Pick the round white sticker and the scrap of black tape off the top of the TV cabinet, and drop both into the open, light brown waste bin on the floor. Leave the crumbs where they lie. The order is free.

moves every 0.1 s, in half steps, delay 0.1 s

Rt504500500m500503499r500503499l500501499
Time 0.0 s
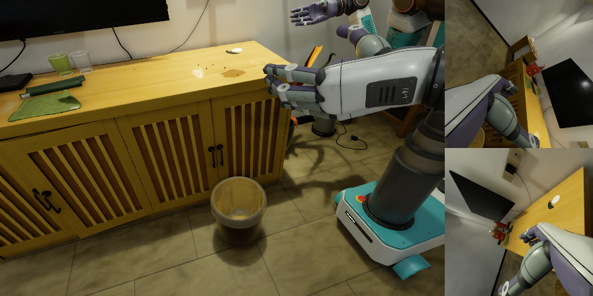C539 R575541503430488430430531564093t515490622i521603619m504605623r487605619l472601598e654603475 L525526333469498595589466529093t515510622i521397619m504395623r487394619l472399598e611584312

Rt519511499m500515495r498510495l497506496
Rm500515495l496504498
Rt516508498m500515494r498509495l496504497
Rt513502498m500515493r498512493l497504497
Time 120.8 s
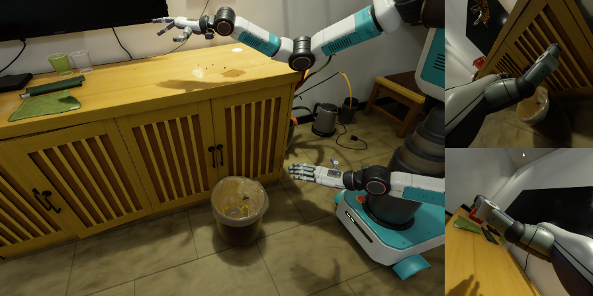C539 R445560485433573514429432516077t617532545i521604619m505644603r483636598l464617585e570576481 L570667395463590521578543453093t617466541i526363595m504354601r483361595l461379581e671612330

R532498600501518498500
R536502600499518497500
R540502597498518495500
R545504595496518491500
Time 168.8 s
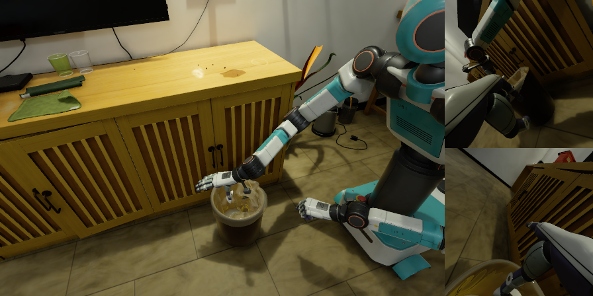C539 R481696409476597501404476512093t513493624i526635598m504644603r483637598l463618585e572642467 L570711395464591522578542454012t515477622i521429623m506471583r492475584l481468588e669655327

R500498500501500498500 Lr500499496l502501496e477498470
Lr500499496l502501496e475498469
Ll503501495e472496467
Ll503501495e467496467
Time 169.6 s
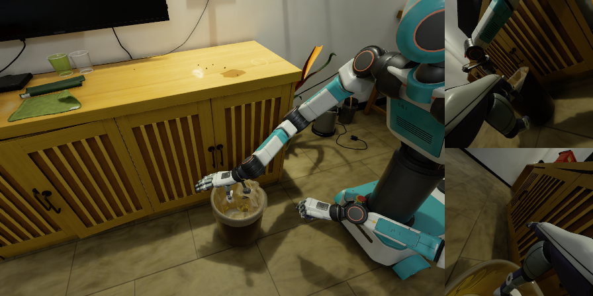C539 R481696409477597502403477512093t513493624i526635598m504644603r483637598l463618585e571642467 L570711395464591522578542454012t515477622i521429623m506471583r492474577l482471579e657653313

Ll502500495e446488465
Le442486468
R500500500 L500500500500500500500e439484470
R501498498 L500498500e435482473
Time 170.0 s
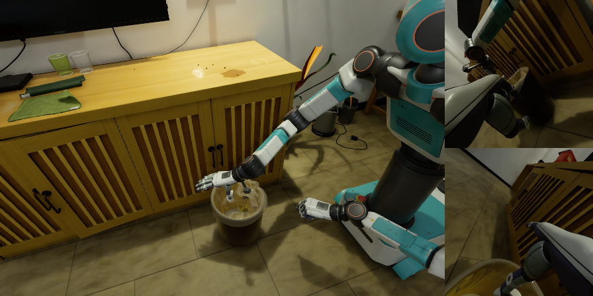C539 R481696410477597502403477512093t513493624i526635598m504644603r483637598l463618585e572642467 L570711395463591522578542454012t515477622i521429623m506471583r492474577l481471575e645651306

Le433478477
Le430478482
R499494506499510497500 L495484502503498506500e458486490
R499486515499524493500 L487466504510492516500e498500499
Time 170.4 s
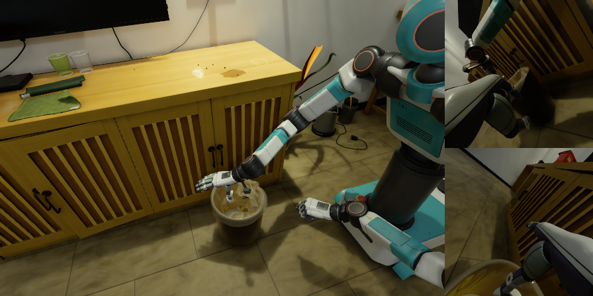C539 R481696410477597502403477512093t513493624i526635598m504644603r483637598l463618585e572642467 L570711395462590522578543454012t515477622i521429623m506471583r492474577l481471575e631646301

R501476521499534493500 L480450508512490524500e517506507
R505478521499536493500 L477444510513490527500e517510511
R505480521501534494500 L469448513513488527500e509512518
R507482517500534496500 L459454517512488524500
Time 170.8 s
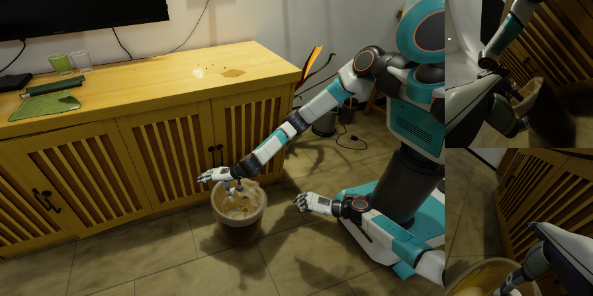C539 R482692414484598506408483536093t513493624i526635598m504644603r483637598l463618585e570643463 L564700397445580526571561465012t515477622i521429623m506471583r492474577l481471575e632647301

R509480518498536499500 L452462523510488523500
R513482518500534500500 L447470524509484522500
R513482518501534498500 L445478528505484521500
R514482516499536497500 L442486529504484518500
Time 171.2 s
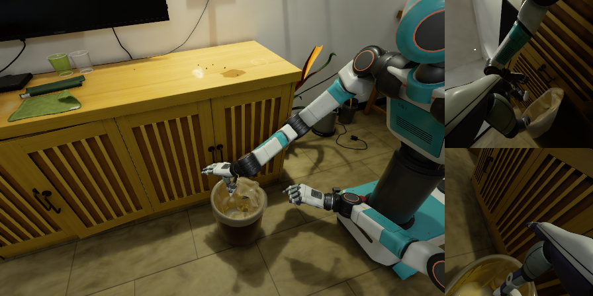C539 R484688418487599509421484559093t513493624i526635598m504644603r483637598l463618585e570644458 L553691402430567525562575477012t515477622i521429623m506471583r492474577l481471575e630651309

R515482519499536497500 L441490530505484516500e466514561
R515484519501534498500 L440490530504486513500
R514484516501534498500 L440490530503488513500
R514482516498534499500 L440490530503486513500
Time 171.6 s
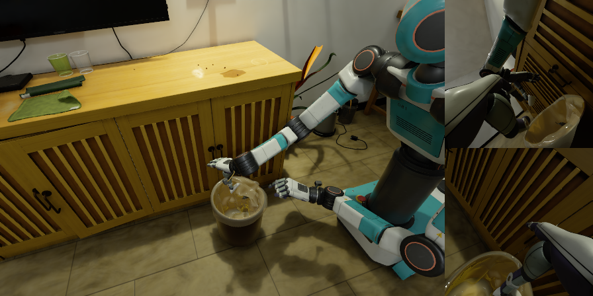C539 R487684422491599511440486579093t513493624i526635598m504644603r483637598l463618585e569645453 L538689408420557518555582486012t515477622i521429623m506471583r492474577l481471575e623654323

R510486512500524500500 L441488530504486513500
L441490530503488515500
R501498503 L444492530503488513500
L448490527502488510500
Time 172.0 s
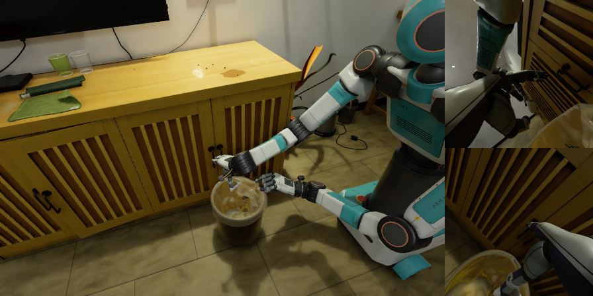C539 R489682424493599512452486586093t513493624i526635598m504644603r483637598l463618585e569645449 L525687414413547511547588493012t515477622i521429623m506471583r492474577l481471575e616654338

L467492517501492507500
R500500500 L487496507
hold
hold
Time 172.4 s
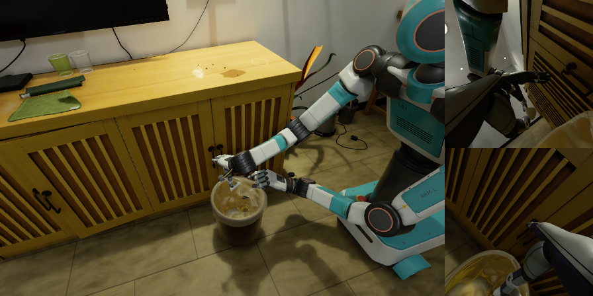C539 R489682425493599512452486586093t513493624i526635598m504644603r483637598l463618585e569645449 L519685417410543507543590496012t515477622i521429623m506471583r492474577l481471575e611653348

R501498498 L502500496
hold
Lt500493500i500506500
hold
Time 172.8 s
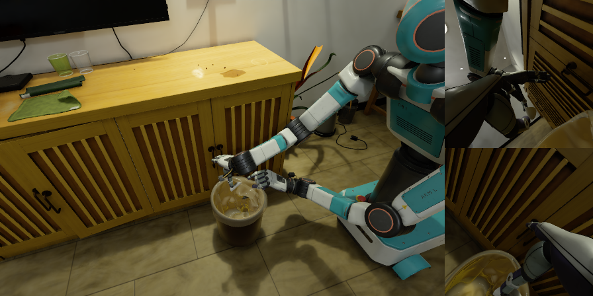C539 R489682424493599513451486586093t513493624i526635598m504644603r483637598l463618585e569645449 L519685417410543507543590496012t515477622i521429623m506471583r492474577l481471575e611653348

Li500506500
Li500505499
hold
Li500501500
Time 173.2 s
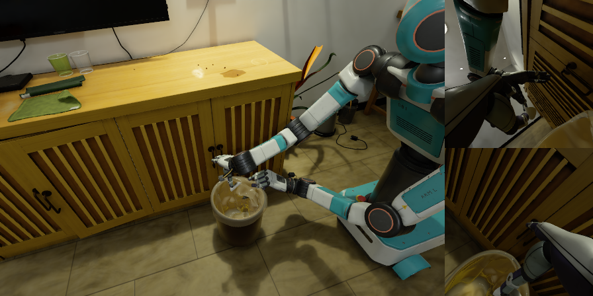C539 R489682424493599512451486586093t513493624i526635598m504644603r483637598l463618585e569645449 L519685417410544507543590496001t515470622i521437623m506471583r492474577l481471575e611653348

Li500501500
hold
Li499500500
Li500499500
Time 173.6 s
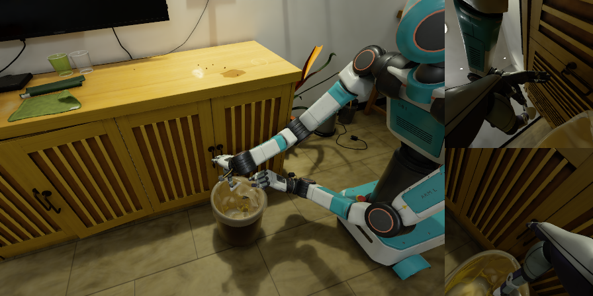C539 R489682424493599512451486586093t513493624i526635598m504644603r483637598l463618585e569645449 L519685417410544507543590496000t515470622i521439622m506471583r492474577l481471575e611653348

hold
hold
hold
Li500501500
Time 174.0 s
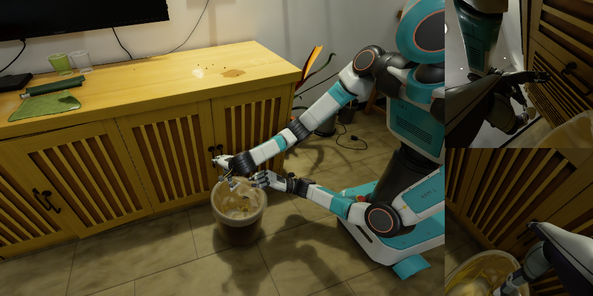C539 R489682424493599513451486586093t513493624i526635598m504644603r483637598l463618585e569645449 L519686417410544507543590496000t515470622i521438622m506471583r492474577l481471575e611653348

R500498500 L503498504
L504498505i500500501
hold
hold
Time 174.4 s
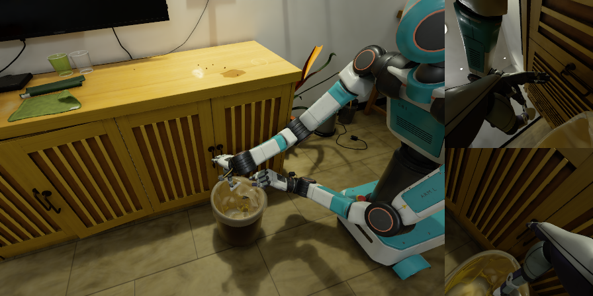C539 R489682424493599512451486586093t513493624i526635598m504644603r483637598l463618585e569645449 L520685418410543507543590496000t515470622i521438623m506471583r492474577l481471575e611653348

L499500497
hold
L497498501501498498500
L487496507500494491500
